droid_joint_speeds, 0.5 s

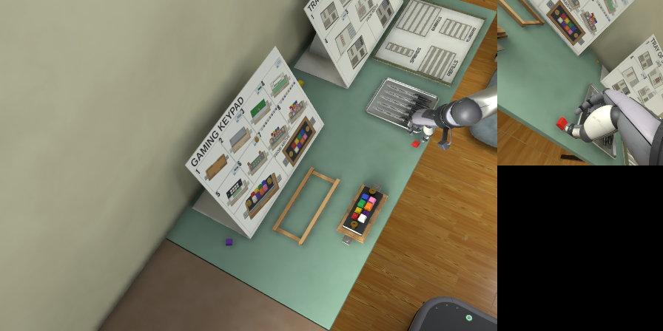R joints 166 63 -15 125 49 31 -100, 434 -317 44, 0 0 -100, 99 -16 0, 11, tips 13 22 105, 13 56 105, 5 36 62, -8 34 56. Torso joints 746. Base. Camera 273 583 1312, 35 -40 -85, -84 -53 -10

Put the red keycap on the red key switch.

[-0.08, -0.02, 0.03, -0.02, -0.08, -0.03, 0.08, 0.86, 0.000, 0.000, 0.000, 0.000, 0.000, 0.000, 0.000, 0.000, 0.000, 0.000, 0.000, 0.000, -0.002, 0.000, 0.000, 0.000]
